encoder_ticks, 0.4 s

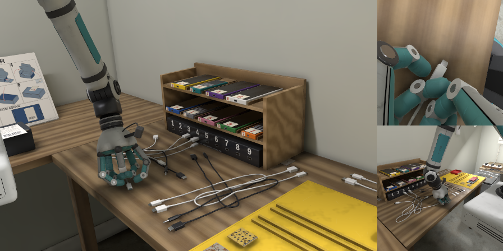R joints -23 30 128 143 -41 87, 413 40 4, -5 -45 -89, -85 49 -20, 20, tips 0 -30 133, -21 7 90, 7 8 131, 13 0 115, 10 -11 114. Torso joints 641. Base. Camera 159 -779 459, 45 82 -34, 86 -50 -7
1791,2392,3509,3678,1578,3039,20,0,-30,133,-21,7,90,7,8,131,13,0,115,10,-11,114,641,0,0,2048

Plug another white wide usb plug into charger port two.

1791,2402,3509,3669,1587,3048,17,0,-30,132,-20,7,93,3,4,126,12,-6,110,13,-6,109,641,0,0,2048
